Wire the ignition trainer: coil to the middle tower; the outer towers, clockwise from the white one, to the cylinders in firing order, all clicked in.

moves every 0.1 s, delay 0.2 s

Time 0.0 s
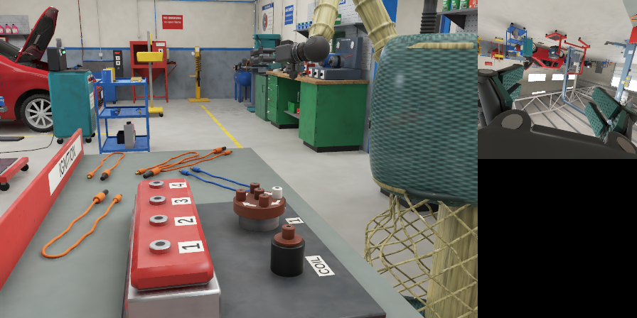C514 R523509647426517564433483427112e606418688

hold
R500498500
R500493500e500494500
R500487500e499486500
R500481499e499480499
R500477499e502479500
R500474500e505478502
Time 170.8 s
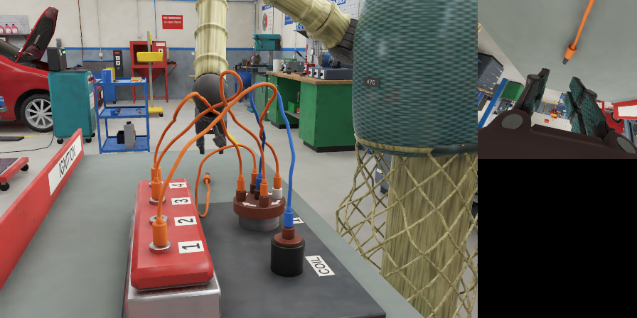C514 R479566543497563578400500497040e489438574

R496519509
R499515504
R500508500
hold
hold
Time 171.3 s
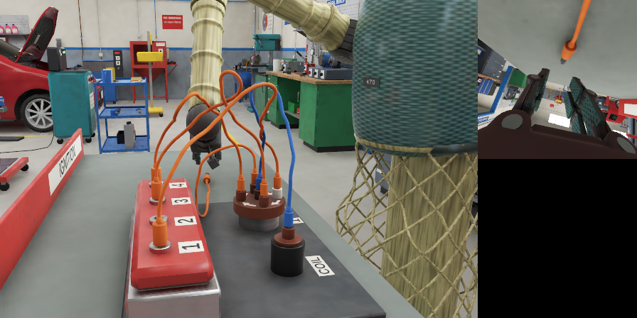C514 R477575547498556583400500498040e488446569

hold
hold
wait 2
R500509499499500500492e496508500
R500519498498499499500e494515499
R499525497498499499500e495518496
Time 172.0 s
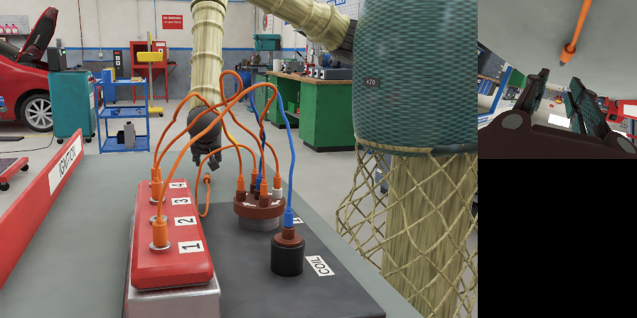C514 R477576546498557582400500497040e488447569

R499526497498500500500e496518495
R500520497498500500500e497514496
R501513498e498509497
R500506499e499505498
hold
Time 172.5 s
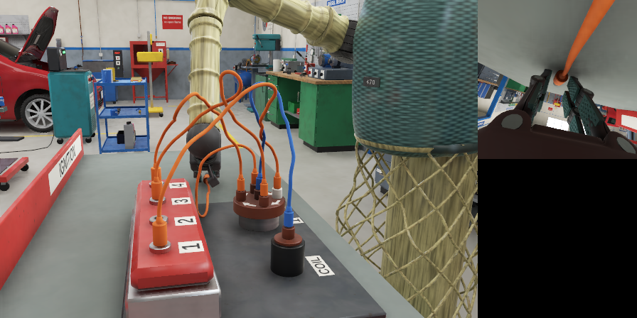C514 R477587545498559581400501497032e486455567

R500504500500500500490
R500504500499500500490
R500504500499500500490
R500504501499500500478
hold
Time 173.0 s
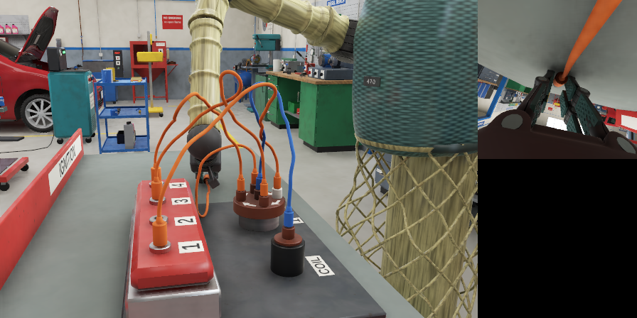C514 R477587545498559581400500497022e486455566

hold
hold
hold
R500493501
R499482500
R498467496e504476510
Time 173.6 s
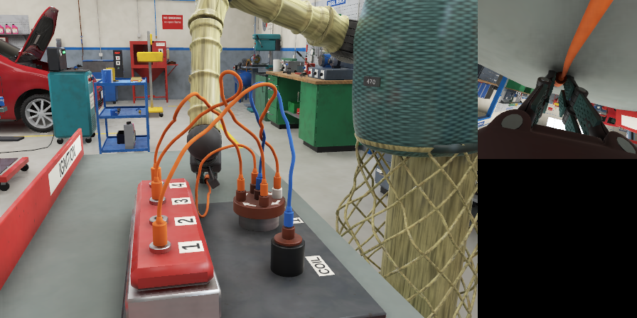C514 R477587545498559581400500497018e486454567

R498458491499499500500e506472511
R497454485497498500500e508468512
R496453481495498500500e509468512
R495454478493497499500e510468514
R494455475491496499500e509470516
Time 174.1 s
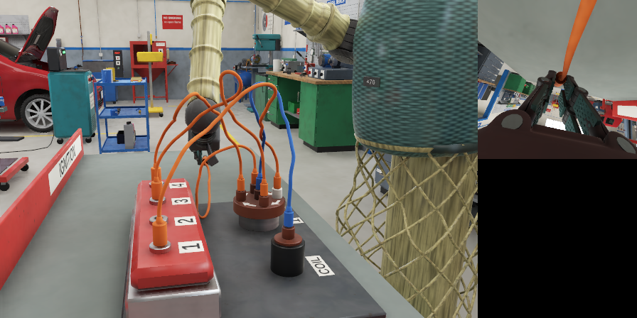C514 R476567540496563578400500494018e490438573

R494455474490495499500e508473517
R493456472490494498500e508476517
R492458471490494498500e507480516
R492459470489495498500e506482515
R490459469489495498500e505485513
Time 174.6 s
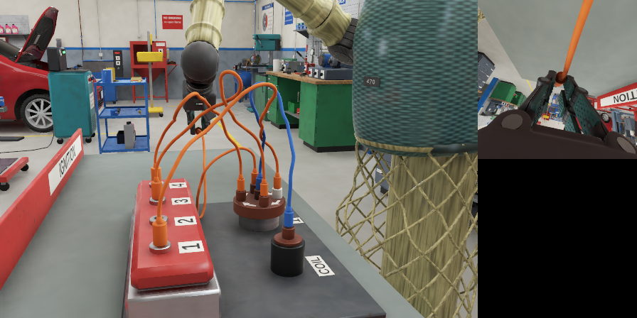C514 R472543526491575565401500485018e494424582

R490461468489495498500e503489511
R489461466489494497500e502492509
R488463465489494497500e501495506
R486465464488494497500
R485466463488494496500
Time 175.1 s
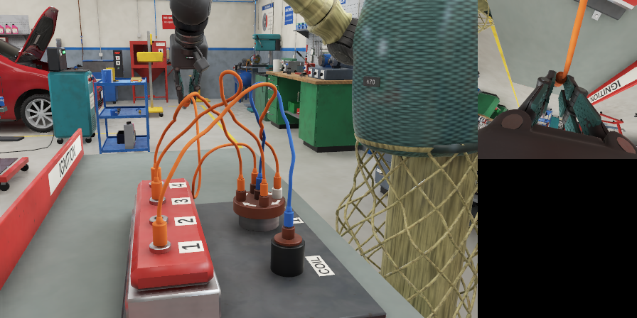C514 R466521508488588547403501475018e496419587

R484467462488494496500
R483469461489494496500e497507495
R483470460489494496500e496511491
R483472459488494496500e497512488
R484475458488494495500e498514483
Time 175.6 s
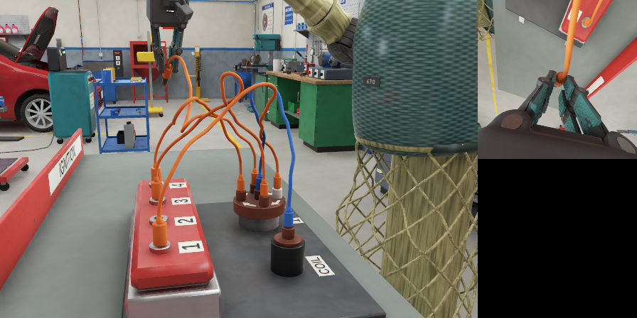C514 R457502488491596526407501464018e495421584

R487477455488494495500e498517477
R489481452488494495500e499520472
R492486449488494494500e502523467
R496492447488494494500e503527463
R501497446488493494500
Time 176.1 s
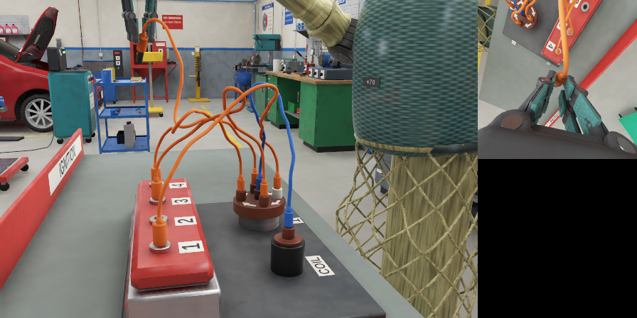C514 R449489464499600504411501454018e495431570

R506505447489493494500
R510513448489494493500
R513523452489494493500
R514531457489494492500
R514538466489494492500
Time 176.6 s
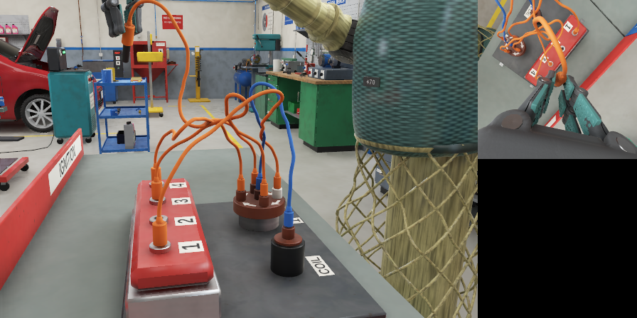C514 R451492434514598483419501442018e500448549

R513545474489494492500e489536495
R512549484490494492500
R510552492491494492500
R510554496492495492500
R510554497493496493500
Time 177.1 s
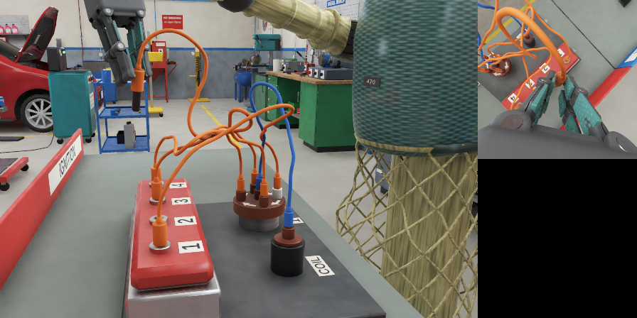C514 R456512422528591469425500434018e495466546

R509550498495497495500
R507544499497498497500e492529506
R506537499498498498500
R504530499499499499500
R502521499
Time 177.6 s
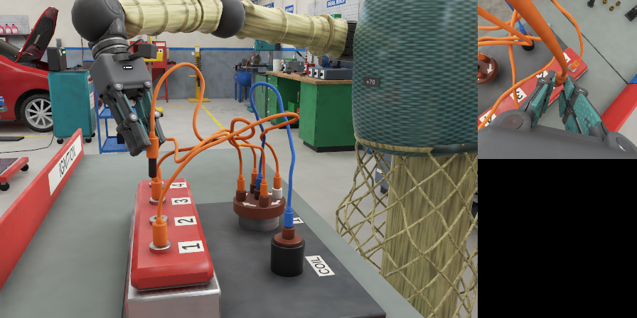C514 R460541420539584462430501429018e490482550

R502516500
R501508500
R500502500
hold
hold
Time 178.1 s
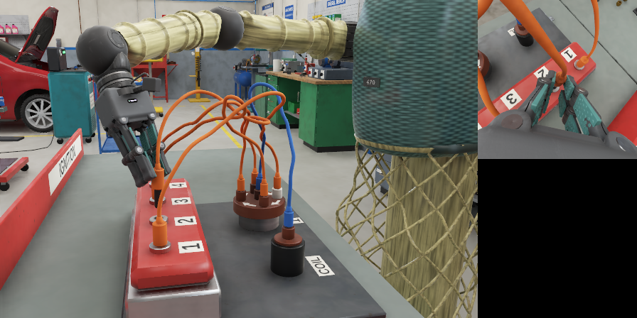C514 R461548420539584462430500429018e489486549

hold
hold
hold
hold
hold
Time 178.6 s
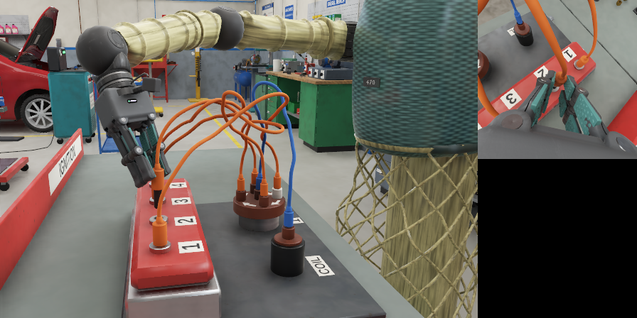C514 R461548420539584462430500429019e489486549

R500505501499500500500
R501510501
R501512501499500499500
R500510501
R500508501
R501506501
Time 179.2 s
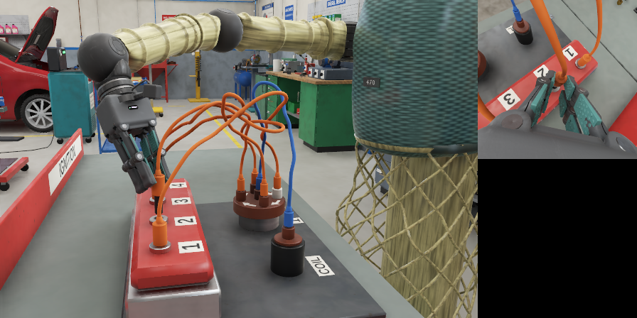C514 R461552420540583461430500429019e489489550

R501506500
R501508500
R501507499
hold
hold
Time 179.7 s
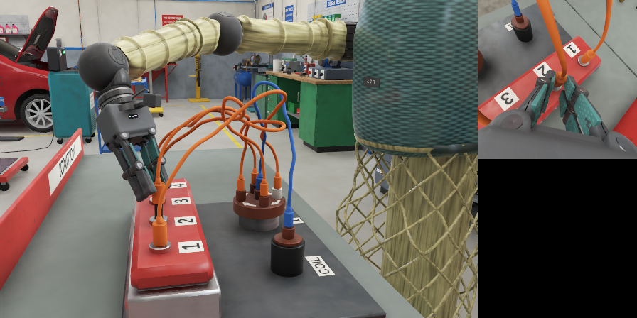C514 R460556421540583461430500429019e489490550

hold
R501503499
R501508500
R501513500
R501516499501500501500
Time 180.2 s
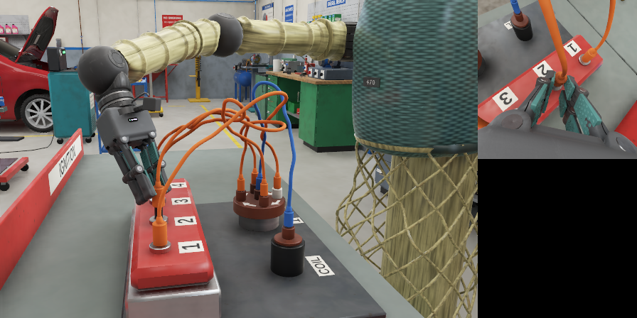C514 R460557421540583460430500429019e489491550

R502517498502500502500
R502520498503500502500
R503524498504500503500
R503525497
R503519497
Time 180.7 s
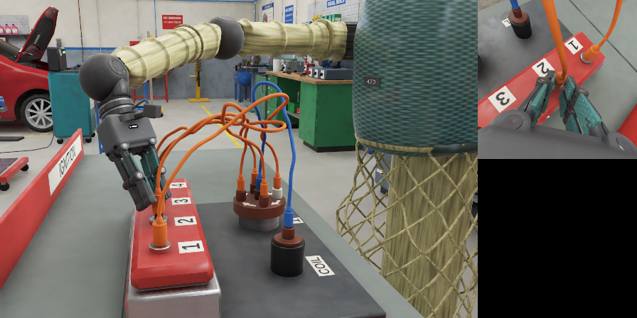C514 R460561421539583461430500429019e489493549

hold
hold
R504516497
R504517497503500503500
R504518497
hold
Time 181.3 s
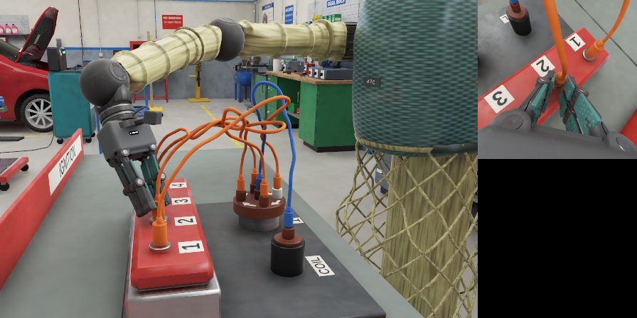C514 R460562421539583461430499429019e489493549

hold
R502508498502499500500e500505500
R501500499500499499500
R501498500
hold
R502497499
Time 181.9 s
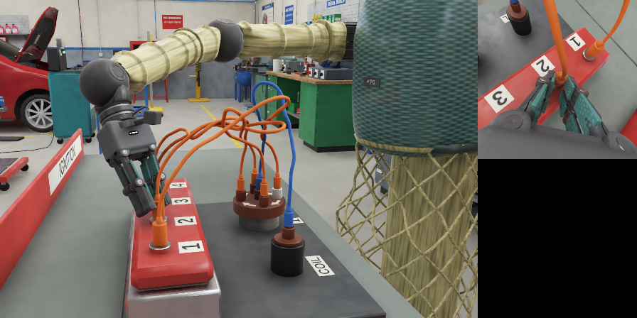C514 R460562421540583461430500428019e489494550

hold
R502498499500500499511
R501499500
hold
R499501500
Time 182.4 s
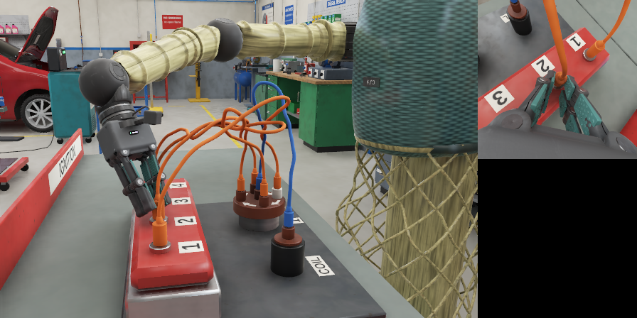C514 R461561421539583462430500429030e489494550

hold
hold
hold
R501500500
Re497509504
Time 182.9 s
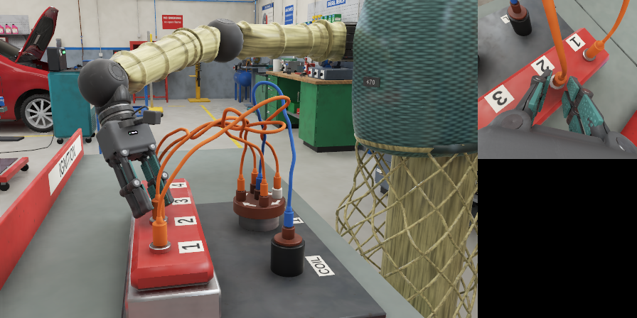C514 R460562421540583461430500429030e489494550

hold
Re496519506
hold
R500498500
R497491502
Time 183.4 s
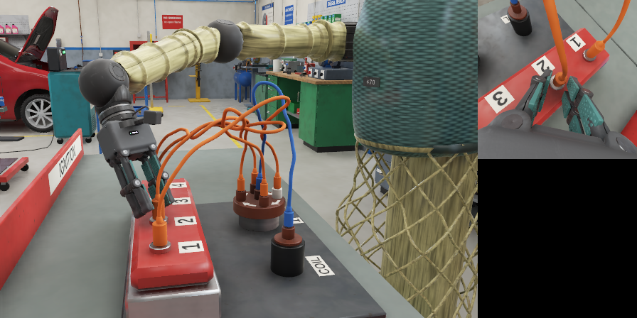C514 R460562421540583461430500429030e489495550

R495483505
R494475507
R493469509
R494459510500503500500e486504521
R496450510500507500500e483505529
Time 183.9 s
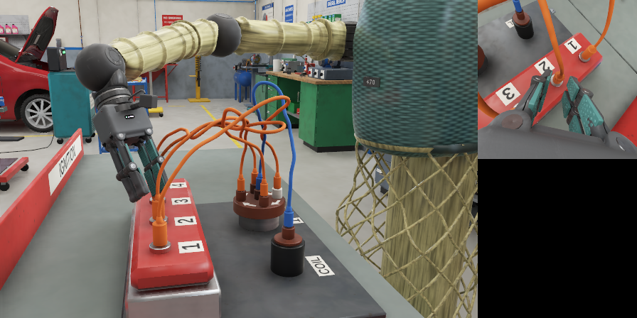C514 R458552424540583461430500429030e487488553

R496446511500512500500e483487533
R501444510499515500500
R511446507500518500500
R517451507501519500500e492460531
R524455509502518500500e496458527
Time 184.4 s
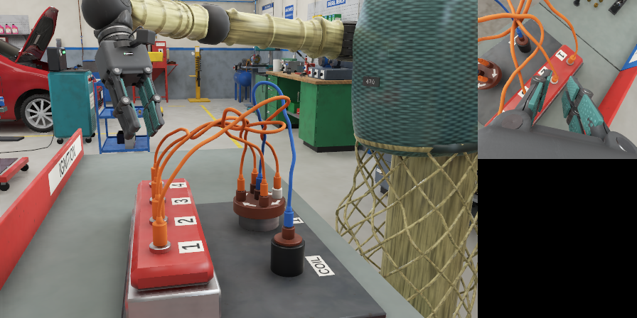C514 R460521429527583452413500450030e479478570

R533461510503518501500e500455523
R540468511505518502500
R545474510507517502500
R547480510509517501500
R547484509509517501500e521455495
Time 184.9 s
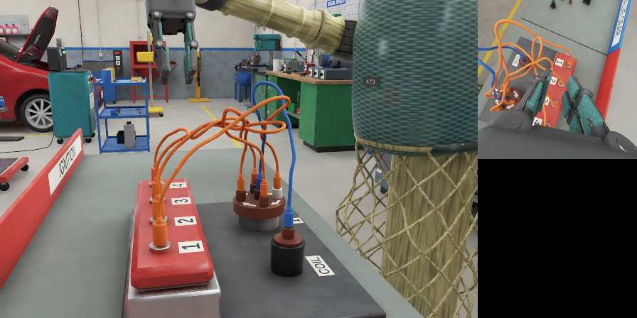C514 R477504434510587452402499479030e481452580

R548487510509517501500e523459493
R550490510508517500500e525460491
R552493509506518499500e527461492
R554496509504518499500e528463491
R552503508501518500500e528466491
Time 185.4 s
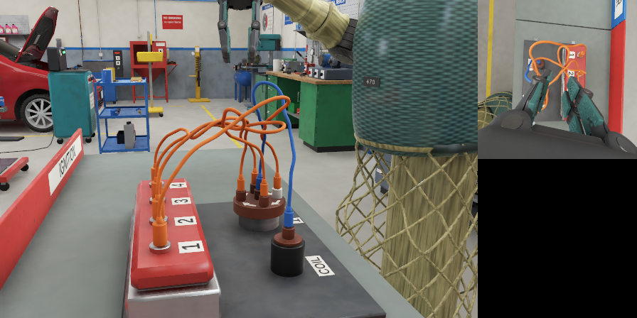C514 R504497438496593464401500512030e494428577

R551510506498518501500e531467489
R547521502496518501500e533471485
R540529498494518502500e536475479
R530538494493517503500e538480472
R520544491493517504500e537489466
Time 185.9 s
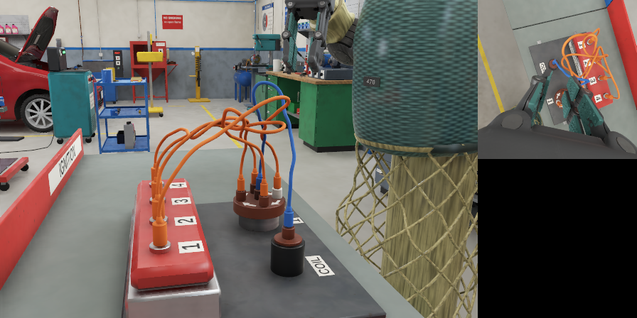C514 R531505440482591463410500544030e511411569

R512546488493517504500e532500462
R506547486493517504500e531507459
R501549484494516504500e530514456
R497548481496514504500e525521456
R492545480498509502500e511529463
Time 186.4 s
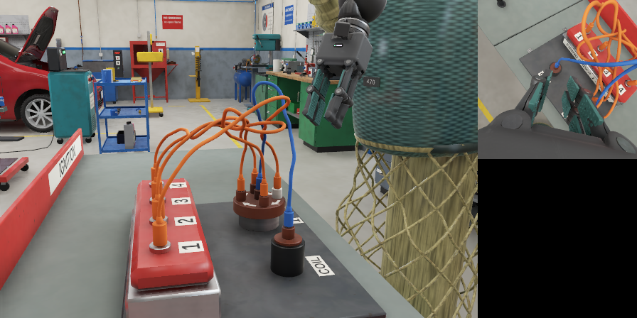C514 R536531433463584461428500570030e529411547

R488540480499504501500e487540475
R485533483e479539484
R485526486499501500500e485531488
R489517489e484525494
R493512492e480525499
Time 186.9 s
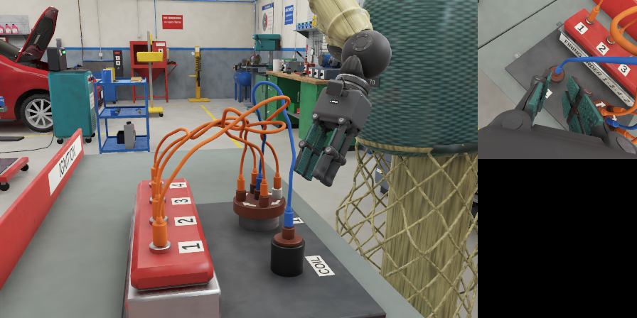C514 R530551424458583464435500576030e527429534

Re486516501
R497502500
hold
hold
hold
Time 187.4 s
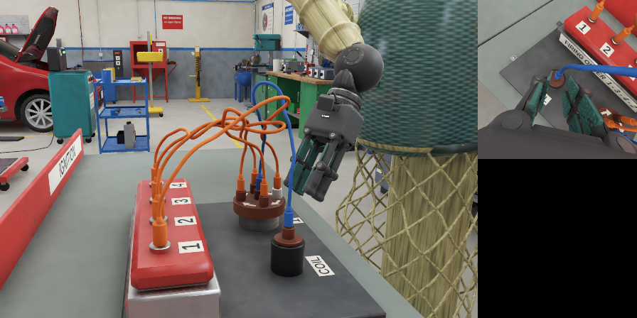C514 R528554422457583463435500576030e521436534

hold
R500500500
hold
hold
hold
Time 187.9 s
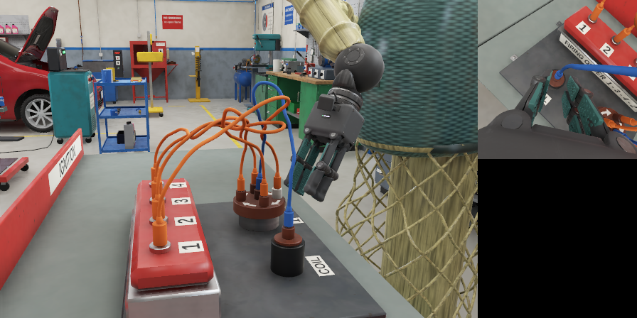C514 R528554422457583463435500576030e521436534

R498504498
R496510497
R494516495
R494518494
R494517494501499500500
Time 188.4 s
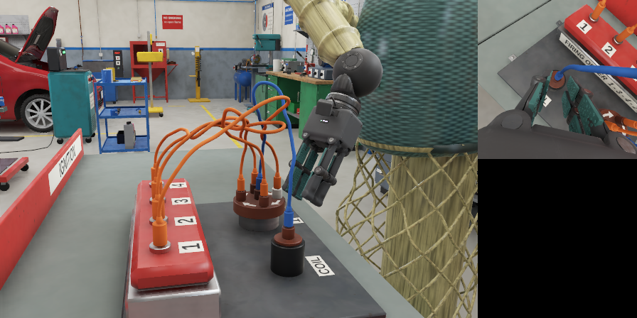C514 R526558420457583464435500576030e521439532

R494514495e497513495
R496511496e496511497
R497507498
R499503499
hold
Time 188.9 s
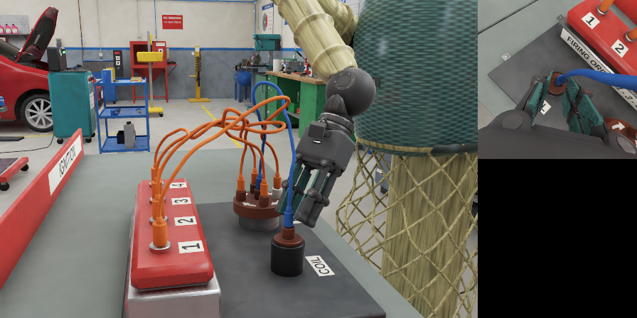C514 R523566418458583464435500576030e520445529

hold
R500500500499500500470
hold
hold
hold
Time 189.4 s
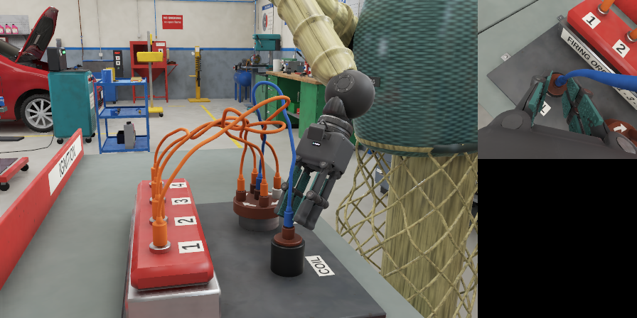C514 R523566418458583463435500576030e520445529

hold
hold
hold
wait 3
R500504500501500499500
R499508499502500498500
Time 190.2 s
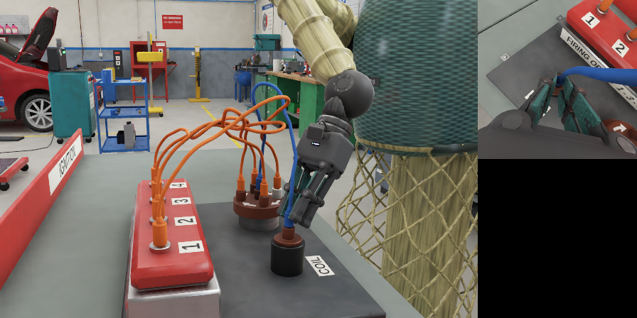C514 R523566418457583464435500576015e520445529

R499511499503500498500
R499513498503500497500
R499514498
hold
hold
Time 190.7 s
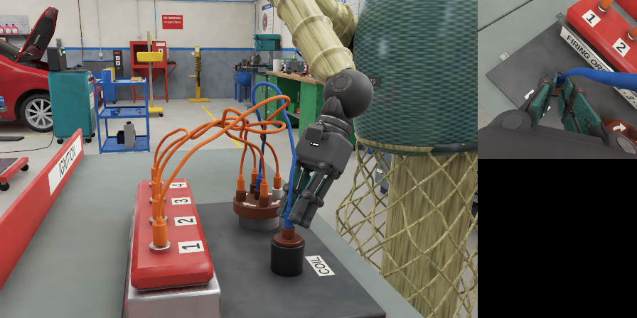C514 R523566418458584465435500576015e519446529

R500506499500500500500e497505501
R500500500499500501500e493504504
R500498500e492504504
hold
hold
hold
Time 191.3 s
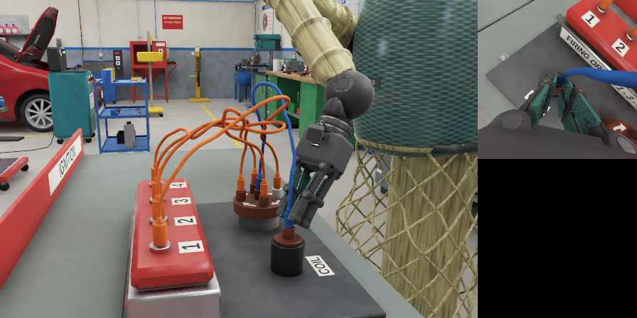C514 R523566418458583464435500576015e517448530

hold
R500499500499499501510
R500500500
hold
hold
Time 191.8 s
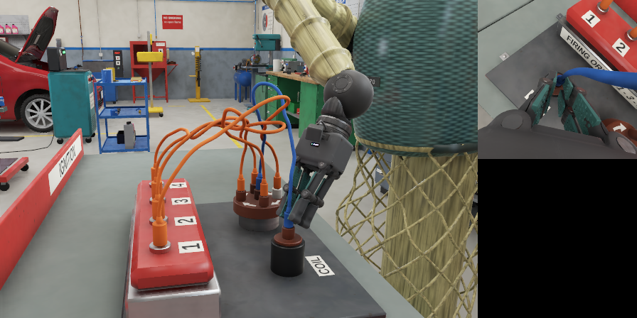C514 R523566418458583464435500576022e517447530

hold
hold
hold
hold
R503492503
R507483506
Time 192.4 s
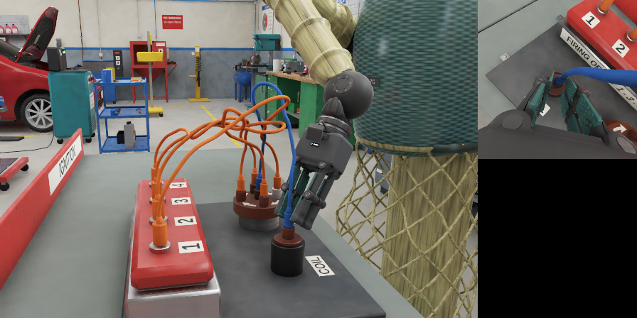C514 R523566418458583463435500576025e517447530

R510478510
R513476513501501500503e500481511
R517472520501501499500e499477516
R522470527502500498519e499471520
R526471532502500497500e500470521
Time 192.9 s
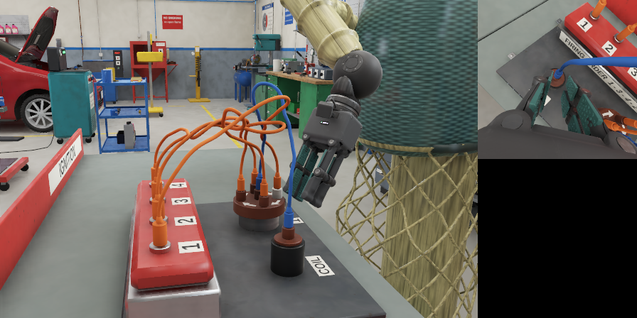C514 R530553426458583464435500576031e518437536

R527474533503500497520e500473520
R525481530503500497500e501479517
R520486525502500498503e501483514
R516490520502500499500e501488510
R512493514
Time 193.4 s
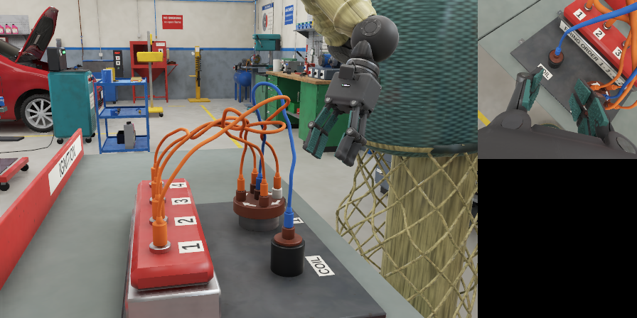C514 R543542440462586467435500576061e519423546

R507497508
hold
hold
hold
hold
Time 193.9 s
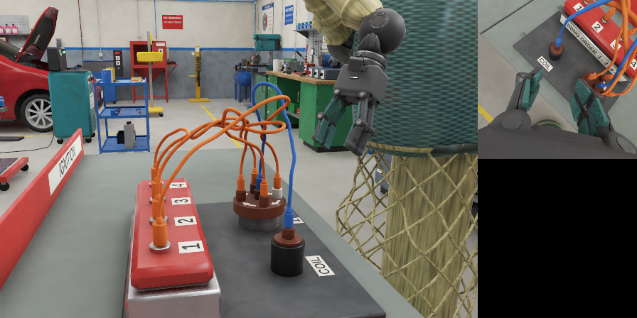C514 R546540444462587468435500576060e520421547

hold
hold
hold
hold
hold
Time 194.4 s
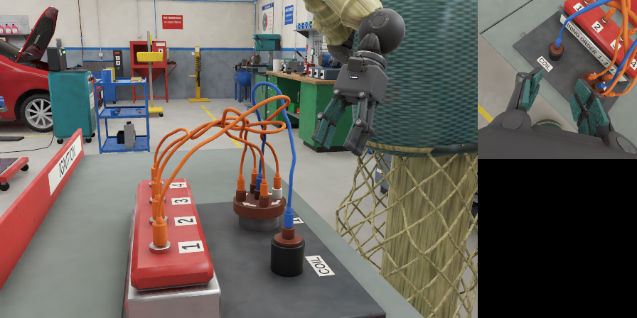C514 R546540444462587468435500576061e520421547

hold
hold
hold
hold
hold
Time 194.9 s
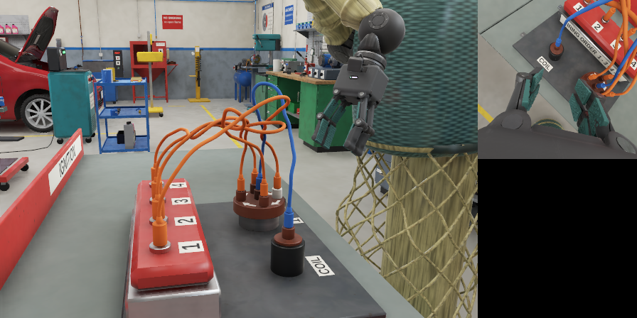C514 R546540444462587468435500576061e520421547

done
